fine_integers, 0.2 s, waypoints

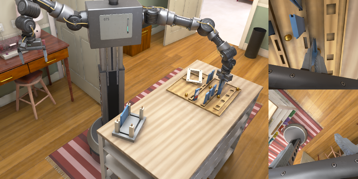R 344 -506 445, 0 0 -100, 0 -100 0, 110. L 376 744 92, 0 0 -100, 96 28 0, 8. Base. Camera 1598 -290 1141, -76 22 -61, 26 97 3
34356,-50595,44521,-31411,6,1,11000,37609,74412,9159,18885,25102,-8,826,0,0,0

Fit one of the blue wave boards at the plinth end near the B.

34366,-50591,44521,-31408,6,0,11000,37616,74413,10755,18880,25112,9,26,11,0,6
